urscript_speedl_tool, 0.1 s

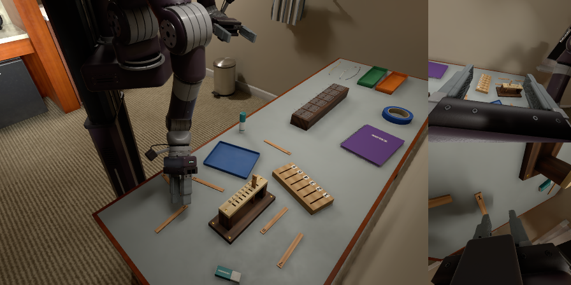R -106 581 452, 2 76 -65, 75 -44 -49, 36. L 82 263 866, 48 12 -87, -85 -18 -49, 94. Base. Camera 643, -1 64 77, 100 2 0

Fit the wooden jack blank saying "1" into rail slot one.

speedl(in_tool([0.016, -0.011, -0.035, 0.93, -0.67, -0.40]), a=5) # right
rq_move(158) # right
speedl(in_tool([0.000, -0.003, -0.003, 0.00, 0.00, 0.00]), a=5) # left
rq_move(0) # left
set_base([0.000, 0.000, 0.00])
